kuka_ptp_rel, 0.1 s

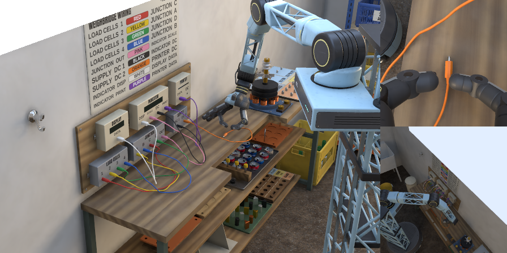R joints 68 83 -8 68 -138 -59 104, 372 -597 841, 31 46 -83, 89 -45 8, 12, tips 0 -19 158, 30 125 157, 0 17 160, -30 124 157. Torso joints 798. Base. Camera 536 1766 2041, 1 -89 -45, -100 -1 1

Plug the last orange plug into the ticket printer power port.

PTP_REL {A1 -0.05, A2 0.10, A3 -0.02, A4 -0.11, A5 0.05, A6 0.00, A7 0.02}
GRIP(12.2)
